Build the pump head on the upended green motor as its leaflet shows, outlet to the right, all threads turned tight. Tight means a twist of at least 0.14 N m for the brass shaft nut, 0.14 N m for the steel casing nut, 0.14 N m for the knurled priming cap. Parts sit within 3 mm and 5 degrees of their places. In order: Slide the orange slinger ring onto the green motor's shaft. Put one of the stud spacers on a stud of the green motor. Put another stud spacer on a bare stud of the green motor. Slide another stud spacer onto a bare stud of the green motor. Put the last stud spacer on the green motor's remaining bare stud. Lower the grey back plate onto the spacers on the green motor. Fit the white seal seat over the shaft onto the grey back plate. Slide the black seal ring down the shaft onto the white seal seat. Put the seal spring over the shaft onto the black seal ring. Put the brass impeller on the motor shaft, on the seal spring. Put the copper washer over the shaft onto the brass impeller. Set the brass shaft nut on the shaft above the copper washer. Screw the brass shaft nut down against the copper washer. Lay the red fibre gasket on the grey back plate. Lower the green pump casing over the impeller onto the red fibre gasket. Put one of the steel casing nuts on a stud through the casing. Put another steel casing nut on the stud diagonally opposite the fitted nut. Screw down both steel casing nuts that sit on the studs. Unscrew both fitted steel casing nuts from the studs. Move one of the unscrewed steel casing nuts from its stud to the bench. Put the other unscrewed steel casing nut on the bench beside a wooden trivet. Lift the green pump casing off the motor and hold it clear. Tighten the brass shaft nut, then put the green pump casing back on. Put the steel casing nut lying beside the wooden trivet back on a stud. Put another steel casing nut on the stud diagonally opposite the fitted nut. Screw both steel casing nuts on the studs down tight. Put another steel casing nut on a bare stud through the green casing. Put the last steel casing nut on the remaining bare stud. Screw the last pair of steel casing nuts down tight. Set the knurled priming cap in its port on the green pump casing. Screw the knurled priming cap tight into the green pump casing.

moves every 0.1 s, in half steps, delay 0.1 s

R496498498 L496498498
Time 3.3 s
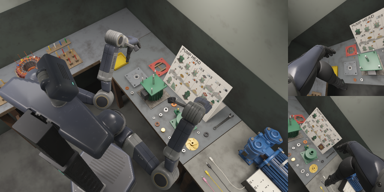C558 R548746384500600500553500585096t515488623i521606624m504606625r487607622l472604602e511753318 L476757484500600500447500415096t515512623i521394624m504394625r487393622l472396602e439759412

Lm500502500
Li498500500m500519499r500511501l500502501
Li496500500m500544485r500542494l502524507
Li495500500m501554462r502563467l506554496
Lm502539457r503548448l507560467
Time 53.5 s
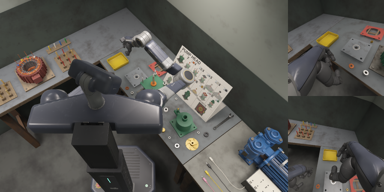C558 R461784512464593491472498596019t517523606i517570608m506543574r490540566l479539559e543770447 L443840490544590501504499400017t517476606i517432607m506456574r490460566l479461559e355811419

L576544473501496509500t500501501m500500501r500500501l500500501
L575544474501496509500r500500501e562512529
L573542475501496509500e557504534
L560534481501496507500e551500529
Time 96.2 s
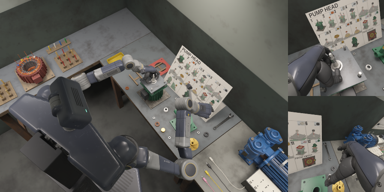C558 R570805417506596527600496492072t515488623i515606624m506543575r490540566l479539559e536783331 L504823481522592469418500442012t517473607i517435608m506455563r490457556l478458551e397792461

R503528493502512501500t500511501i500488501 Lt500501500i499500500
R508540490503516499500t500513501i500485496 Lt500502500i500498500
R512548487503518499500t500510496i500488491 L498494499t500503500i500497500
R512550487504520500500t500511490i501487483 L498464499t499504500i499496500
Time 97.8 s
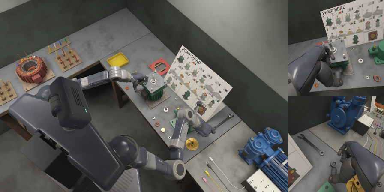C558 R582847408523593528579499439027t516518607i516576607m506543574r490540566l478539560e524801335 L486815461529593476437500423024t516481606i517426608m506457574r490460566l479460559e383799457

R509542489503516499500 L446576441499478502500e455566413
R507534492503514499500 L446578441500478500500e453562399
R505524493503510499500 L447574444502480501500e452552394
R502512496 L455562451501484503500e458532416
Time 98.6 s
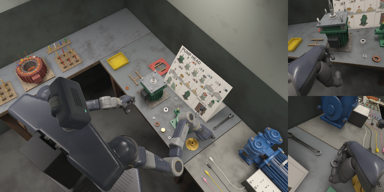C558 R584857406527593527571500429027t516518607i516576607m506543574r490540566l478539560e522803339 L469840442535592484458500409024t516481606i517426608m506457574r490460566l479460559e364817425

hold
hold
hold
R501498498 L496500498
L496502498
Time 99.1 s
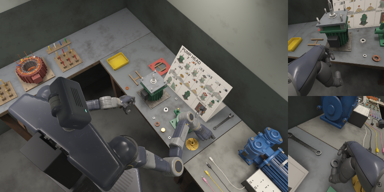C558 R584857406527593526571500429027t516518607i516576607m506543574r490540566l478539560e522803339 L469840442534593484458499409024t516481606i517426608m506457574r490460566l479460559e365817425

hold
R498496499
hold
R498498499
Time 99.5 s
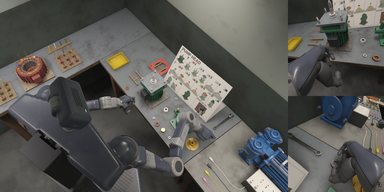C558 R585857406527593526571500429027t516518607i516576607m506543574r490540566l478539560e522802339 L469841442534593484458499409024t516481606i517426608m506457574r490460566l479460559e364817425

R499508497
R500524496
R498532495t501505500i501495501
R497528497
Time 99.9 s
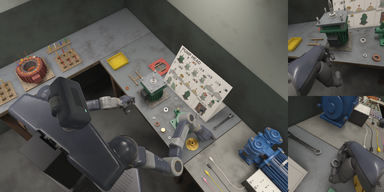C558 R585861405527593526570500429027t516518607i516576607m506543574r490540566l478539560e522803339 L469841442534593484458499409024t516481606i517426608m506457574r490460566l479460559e364817425

R498518499i500495500
R498506499i500495500
Ri500495500
Rt499498500i501495500
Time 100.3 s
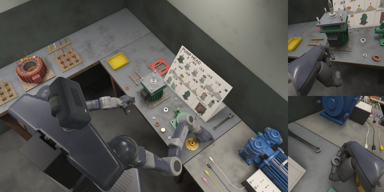C558 R585864405527593527571500429018t518523606i517569608m506543574r490540566l478539560e521804340 L469841442534593484458499409024t516481606i517426608m506457574r490460566l479460559e364817425

Rt499496500i501495500
Rt499500500i500499500
Rt500505499i500498498m500500499r500500499l501500499
R497482501t500509498i501495497m500500497r500500497l501500497
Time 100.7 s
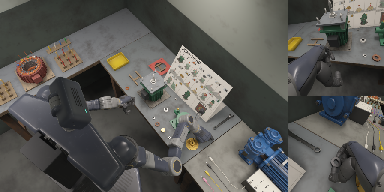C558 R585864405527593527571500429018t517521606i518565608m506543574r490540566l478539560e521804340 L469841442534593484458499409024t516481606i517426608m506457574r490460566l479460559e364817425

R497448501t500510497i501492496
R493418506500496500500t500505499i501494498m500500497r500500497l501500497e518482488
R481406514500492500500t500503499i501495498m500500497r500500497e521478491
R467408528500488500500t499504498i501494497m500500497r500500497l501500498e519480501
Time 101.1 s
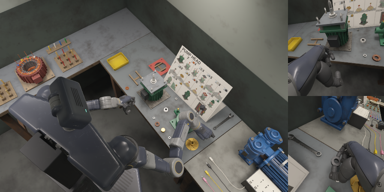C558 R584852406526593527572500431015t518525607i517566608m506543571r490540563l479539556e522802338 L469841442534593484458499409024t516481606i517426608m506457574r490460566l479460559e364817425

R453420541500484500500t499505498i501493497m500500497r500500497l500500498e515484510
R441434554498478499500t499506497i501491496m500500497r500500497l500500498e513486520
R434448562500476500500t500507497m500500497l500500498e508488527
R430456567500474500500m500500497r500501498l500501498e506490533
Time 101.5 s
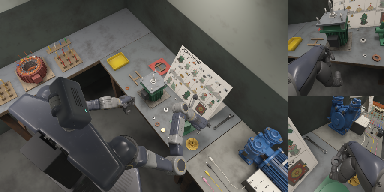C558 R573835416523593530581499441015t518525607i517566608m506544566r490540559l479539554e526799340 L469841442534593484458499409024t516481606i517426608m506457574r490460566l479460559e364817425

R428460566500474500500t499505498i501492497r500501498e507488537
R428462566500472500500t499502498i501495498m500501498l500501499e508486540
R427460568500472500500t499501498r499501499l500501499e506484543
R428462566500474500500e504482549
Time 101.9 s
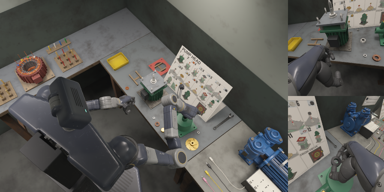C558 R557827431516593534591499458015t518525607i517567608m506544563r490540557l479540552e527796347 L469841442534593484458499409024t516481606i517426608m506457574r490460566l479460559e364817425

R428460566500474500500r500502499l500501500e501480550
R428460566500472500500e500478552
R430460567502472501500e497476555
R430462567502474501500e495476556
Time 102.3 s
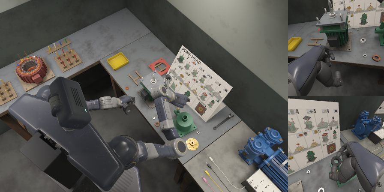C558 R541819446509593536597499478016t518525606i517566608m506545563r490542556l478541551e527792358 L469841442534593484458499409024t516481606i517426608m506457574r490460566l479460559e364817425

R428462566500474500500e491474559
R428460566500472500500t499502499e489470558
R428460566500472500500e486470557
R430460567502474501500e481470557
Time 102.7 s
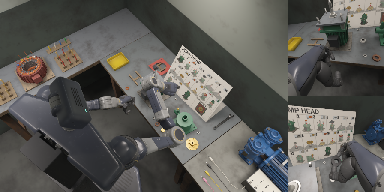C558 R525810460502593537600499498016t518525606i517566608m506545563r490542556l478541552e526786371 L469841442534593484458499409024t516481606i517426608m506457574r490460566l479460559e364817425

R430460567502474501500i501496499e477468557
R431462565500474500500i501495498e474468554
R431464563500474500500i501496498e472468553
R445480551502478501500e475478540
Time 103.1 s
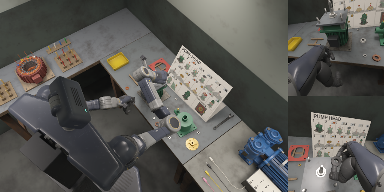C558 R510802475494593536598499517016t518525606i518566608m506545563r490542556l478541552e521779383 L469841442534593484458499409024t516481606i517426608m506457574r490460566l479460559e364817425

R466508530502486501500i501495498
R485520511t499503499i501494498
Rt499501499i500496499
R501502498
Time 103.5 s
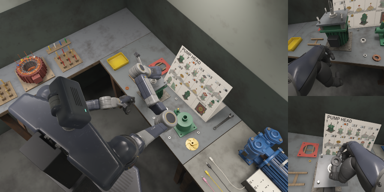C558 R503803481491593536597500526016t518525607i518566608m506545563r490542556l478541552e517777388 L469841442534593484458499409024t516481606i517426608m506457574r490460566l479460559e364817425

hold
hold
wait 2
R500500496
hold
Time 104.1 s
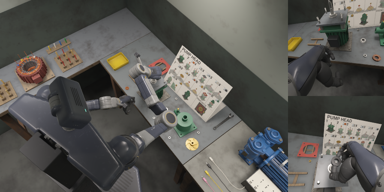C558 R503804481491593536597500526016t518525606i517566608m506545563r490542556l478541552e517777388 L469841442534593484458499409024t516481606i517426608m506457574r490460566l479460559e364817425

hold
hold
R503498497504500502500
R505496498508500501500
R505498498
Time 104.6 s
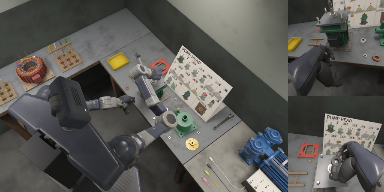C558 R504804481490592538597500526016t518525606i517566608m506545563r490542556l478541552e517778388 L469841442534593484458499409024t516481606i517426608m506457574r490460566l479460559e364817425

R501504498
R499518497
R499530497
R501530498
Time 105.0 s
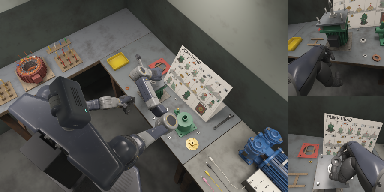C558 R504806481490591539597499526016t518525606i517566608m506545563r490542556l478541552e517780386 L469841442534593484458499409024t516481606i517426608m506457574r490460566l479460559e364817425

R499526497
R499532497
R501540498e499514491
R501544498e499514491
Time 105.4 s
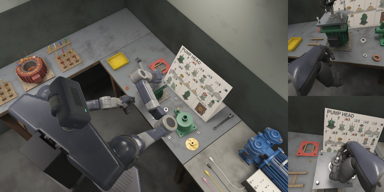C558 R504815481490591539597499526016t518525606i517566608m506545563r490542556l478541552e516784384 L469841442534593484458499409024t516481606i517426608m506457574r490460566l479460559e364817425

R499538497
R499522497
R499506497
hold
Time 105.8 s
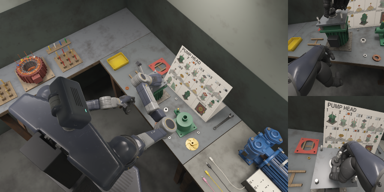C558 R504820481490591539597499526016t518525606i517566608m506545563r490542556l478541552e516786383 L469841442534593484458499409024t516481606i517426608m506457574r490460566l479460559e364817425

hold
Le499494513
Le495482539
Le496472559
Le498466564
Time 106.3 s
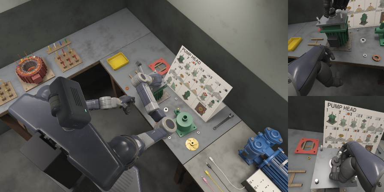C558 R504820481490591540597499526016t518525606i517566608m506545563r490542556l478542552e516786383 L469841442534593484458499409024t516481606i517426608m506457574r490460566l479460559e364816429

Le502462565
Le504462560
hold
hold
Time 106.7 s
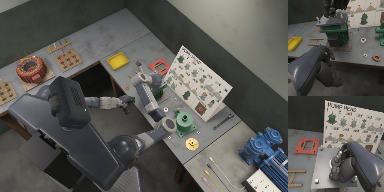C558 R504820481490591539597499526016t518525606i517566608m506545563r490542556l478541552e516786383 L469841442534593484458500409024t516481606i517426608m506457574r490460566l479460559e364808442

hold
hold
Rt500501500i500499500
Rt500499500i500501500
Rt500498500i500502500
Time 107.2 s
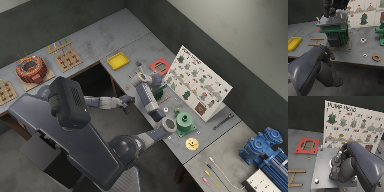C558 R504820481490591539597499526016t518525606i517567608m506545563r490542556l478541552e516786383 L469841442534593484458499409024t516481606i517426608m506457574r490460566l479460559e364807443

Rt500496500i500503499
Rt499495500i499504500
Rt499495500i499507500m500499504r500499504l500499503
Rt499497500m500499507
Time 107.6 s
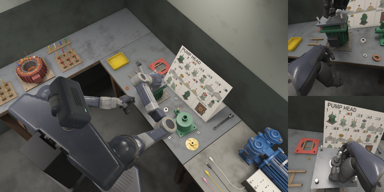C558 R504820481490591539597499526022t517521606i517570608m506545563r490542556l478541552e516786383 L469841442534593484458499409024t516481606i517426608m506457574r490460566l479460559e364807443

Rm500499507r500497504
Rm500500506r500499505l501498503
Rm500500504l501498503
Rr500501503l501499503
